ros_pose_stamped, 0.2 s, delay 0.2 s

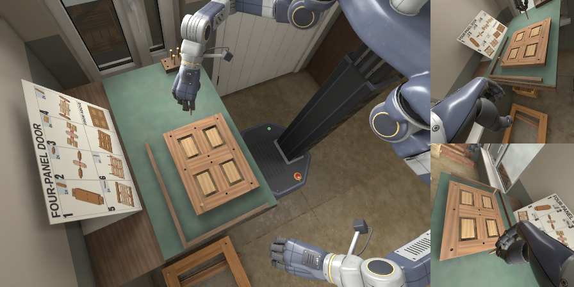R 501 -145 146, 0 0 -100, 62 78 0, 0, tips 15 41 125, 24 55 126, 6 55 125, -10 41 61, -21 40 55. L 434 384 142, 0 0 -100, -71 70 0, 45, tips 14 -17 125, 21 -78 126, 4 -77 126, -13 -78 122, -28 -80 109. Base. Camera 657 256 825, -23 -32 -92, -90 42 8
right_pose: {position: {x: 0.5006, y: -0.1454, z: 0.1464}, orientation: {x: -0.329, y: -0.944, z: 0.001, w: 0.001}}
right_gripper: {position: 0.0000}
right_thumb: {thumb_x: 0.0150, thumb_y: 0.0408, thumb_z: 0.1247}
right_index: {index_x: 0.0239, index_y: 0.0553, index_z: 0.1261}
right_middle: {middle_x: 0.0057, middle_y: 0.0545, middle_z: 0.1252}
right_ring: {ring_x: -0.0096, ring_y: 0.0408, ring_z: 0.0613}
right_little: {little_x: -0.0209, little_y: 0.0403, little_z: 0.0554}
left_pose: {position: {x: 0.4342, y: 0.3841, z: 0.1423}, orientation: {x: -0.387, y: 0.922, z: 0.001, w: 0.001}}
left_gripper: {position: 0.0454}
left_thumb: {thumb_x: 0.0143, thumb_y: -0.0168, thumb_z: 0.1248}
left_index: {index_x: 0.0211, index_y: -0.0776, index_z: 0.1258}
left_middle: {middle_x: 0.0036, middle_y: -0.0770, middle_z: 0.1258}
left_ring: {ring_x: -0.0128, ring_y: -0.0783, ring_z: 0.1220}
left_little: {little_x: -0.0277, little_y: -0.0796, little_z: 0.1092}
base: {forward: 0.0000, left: 0.0000, turn_left: 0.000}

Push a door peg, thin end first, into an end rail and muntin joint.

right_pose: {position: {x: 0.5033, y: -0.0466, z: 0.1465}, orientation: {x: -0.353, y: -0.936, z: 0.001, w: -0.001}}
right_gripper: {position: 0.0004}
right_thumb: {thumb_x: 0.0159, thumb_y: 0.0465, thumb_z: 0.1229}
right_index: {index_x: 0.0231, index_y: 0.0518, index_z: 0.1250}
right_middle: {middle_x: 0.0056, middle_y: 0.0511, middle_z: 0.1244}
right_ring: {ring_x: -0.0097, ring_y: 0.0410, ring_z: 0.0612}
right_little: {little_x: -0.0206, little_y: 0.0403, little_z: 0.0553}
left_pose: {position: {x: 0.4342, y: 0.3845, z: 0.1426}, orientation: {x: -0.387, y: 0.922, z: 0.001, w: 0.001}}
left_gripper: {position: 0.0449}
left_thumb: {thumb_x: 0.0144, thumb_y: -0.0169, thumb_z: 0.1248}
left_index: {index_x: 0.0211, index_y: -0.0775, index_z: 0.1256}
left_ring: {ring_x: -0.0128, ring_y: -0.0790, ring_z: 0.1219}
left_little: {little_x: -0.0277, little_y: -0.0793, little_z: 0.1091}
base: {forward: 0.0001, left: 0.0000, turn_left: 0.000}
